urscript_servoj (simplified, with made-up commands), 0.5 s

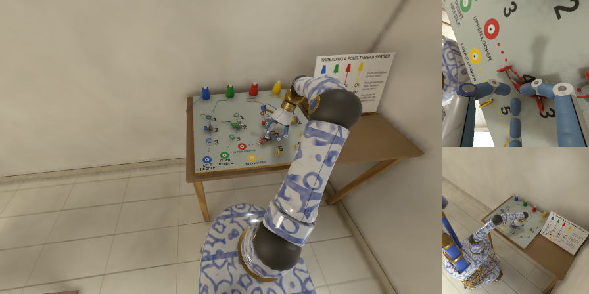R joints 36 41 17 77 4 86 32, 490 -143 803, -26 37 -89, 53 -72 -45, 19, tips 0 -18 133, 15 8 132, -15 9 133. Torso joints 348. Base. Head -6 51. Camera 15 142 1366, 62 -7 -78, -11 -99 0
servoj([0.6267, 0.7134, 0.2942, 1.3489, 0.0634, 1.4956, 0.5576])
rq_move(221)
set_thumb([0.000, -0.018, 0.133])
set_index([0.015, 0.008, 0.132])
set_middle([-0.015, 0.009, 0.133])
set_torso([0.348])
set_base([0.000, 0.000, 0.0000])
set_head([-0.1133, 0.8974])

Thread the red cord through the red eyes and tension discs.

servoj([0.6202, 0.7284, 0.2900, 1.3936, 0.0639, 1.4334, 0.5545])
set_middle([-0.016, 0.010, 0.133])
set_head([-0.1115, 0.8973])
